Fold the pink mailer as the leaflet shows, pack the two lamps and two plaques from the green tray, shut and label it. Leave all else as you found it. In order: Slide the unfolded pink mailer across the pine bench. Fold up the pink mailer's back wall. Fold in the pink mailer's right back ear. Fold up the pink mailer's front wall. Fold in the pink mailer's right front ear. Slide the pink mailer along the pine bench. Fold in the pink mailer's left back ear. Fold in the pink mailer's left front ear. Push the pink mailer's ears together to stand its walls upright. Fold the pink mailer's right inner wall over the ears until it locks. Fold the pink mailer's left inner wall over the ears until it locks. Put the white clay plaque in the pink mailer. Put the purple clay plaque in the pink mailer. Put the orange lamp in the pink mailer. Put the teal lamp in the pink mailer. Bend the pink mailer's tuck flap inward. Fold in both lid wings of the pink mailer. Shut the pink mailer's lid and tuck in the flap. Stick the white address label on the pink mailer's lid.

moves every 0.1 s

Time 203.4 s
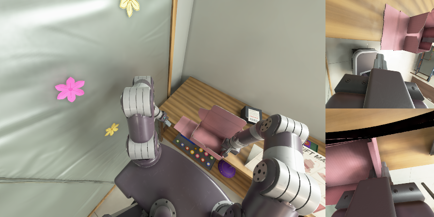C556 R609711310500600500579500439013e598588292 L517708354560579484560443444000e484598346 E539556

L520535507501500500500
L525525499499500501500
L519505495
L509488495499500500500
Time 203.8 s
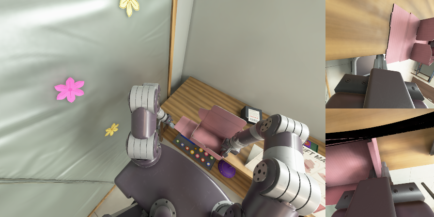C556 R609711310500600500579500439013e598588291 L525721356559579483560443444000e490608347 E539556

L504481496499500500500
L505480495
L507481494497501501500
L508483494495502502510
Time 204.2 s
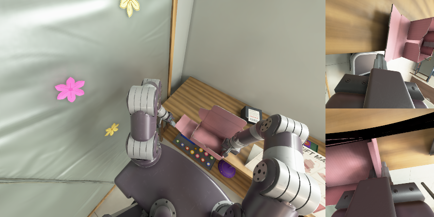C556 R609711310501600500579499439013e598588292 L527712355558579481561442445000e492600346 E539556

L507482495494503503500
L506480496495503504529
L508477496498502504500
L511476494501501504525
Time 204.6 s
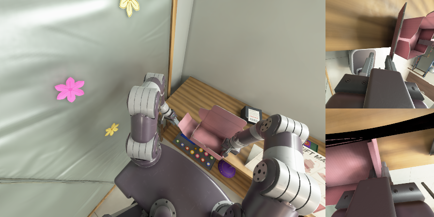C556 R609711310500600500579500439013e598588292 L530704354553581475562442447035e496592346 E539556

L516475490502500506500
L521477485503500508500
L528479479502501508500
L532481474501501508500
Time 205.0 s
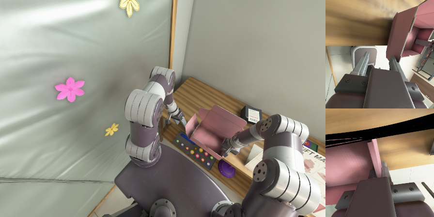C556 R609711310500600500579500439013e598588292 L539694349544587478568452445060e506579338 E539556

L533485474500501509500
L531491475498502511503
L529501476496502512503
L526511479496502513503
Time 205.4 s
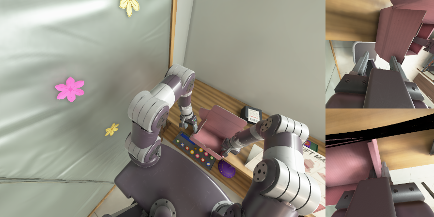C556 R609711310500600500579500439013e598588292 L553691338528593475574462444063e521573331 E539556

L519518484497503515500
L512522489497503516492
L506524493497502516500
L501523497498502515489
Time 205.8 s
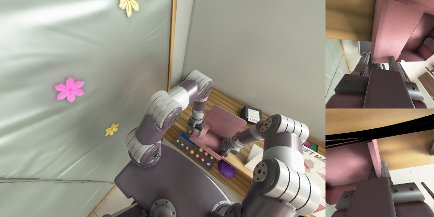C556 R608711310500600500579500439013e598588292 L559700333505595469578477442058e536581332 E539556

L498519500499502513500
L497514501499501511496
L497513502499501510500
L497513502500502510493
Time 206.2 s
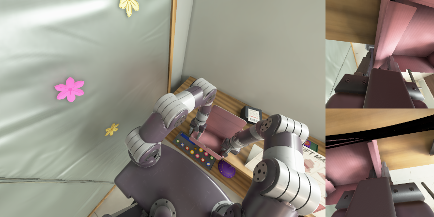C556 R608711310500600500579500439013e598588292 L559706334489594467580489441050e543591333 E539556

L496514501499502512500
L495513501499501513493
L494508502501501510500
L493502504503500506489
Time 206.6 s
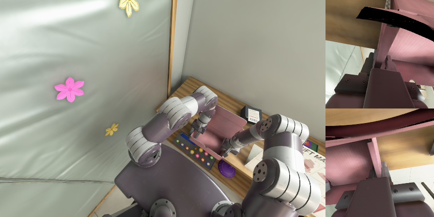C556 R608711310500600500579500439013e598588292 L557712334470589466579503439037e547600332 E539556

L493499504503500504500
L492498503503500504490
L494498502502500502490
L497499501502500502491
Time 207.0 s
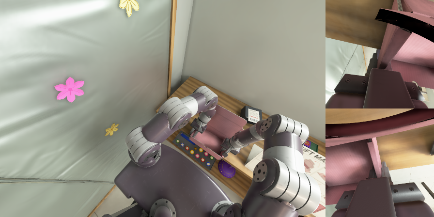C556 R608711310500600500579500439013e598588292 L556711336468589468579507439017e547600332 E539556

L498499500501500501492
L498499500501500501493
L498500500501500502493
L498500500501500502493
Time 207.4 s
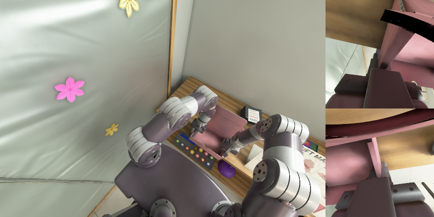C556 R608711310500600500579500439013e598588292 L556711336468589467579506439014e547600333 E539556

hold
hold
hold
L498502500502500503509
L499504501501500504500
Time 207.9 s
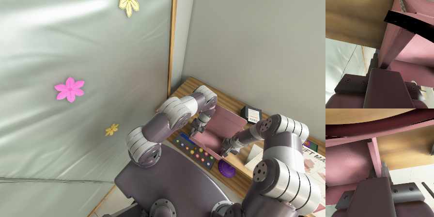C556 R608711310500600500579500439013e598588292 L556711336469589467579505439014e547600333 E539556

L500506500499500505500
L500508500497500504506e505515505
L501510500497500503500e506514506
Re500501499 L501511500498500502510e506511506
